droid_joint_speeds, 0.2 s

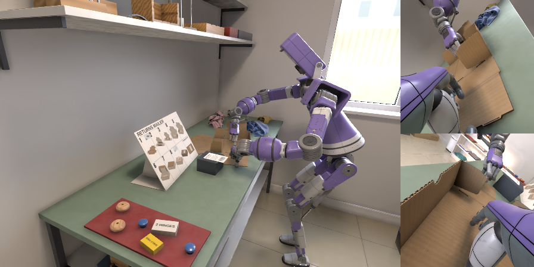R joints 99 34 -96 82 109 -46 -57, 502 -40 812, 1 1 -100, -1 100 1, 76, tips 15 -16 121, 15 105 123, 6 44 74, -10 40 66. L joints 48 57 -34 89 109 -54 -82, 480 243 808, 21 -22 -95, -22 94 -27, 33, tips 15 -13 108, 16 -78 108, 6 -44 75, -10 -40 66. Torso joints 423. Base. Camera 431 1452 1410, 20 -92 -34, -98 -22 2

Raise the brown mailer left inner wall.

[0.00, 0.00, 0.00, 0.00, 0.00, 0.00, 0.00, 0.36, 0.000, 0.000, 0.000, 0.000, 0.000, 0.000, 0.000, 0.000, 0.000, 0.000, 0.000, 0.000, -0.11, -0.01, 0.18, -0.04, 0.30, -0.05, -0.18, 0.82, 0.000, 0.000, 0.000, 0.000, 0.000, 0.000, 0.000, 0.000, 0.000, 0.000, 0.000, 0.000, 0.000, 0.000, 0.000, 0.00]
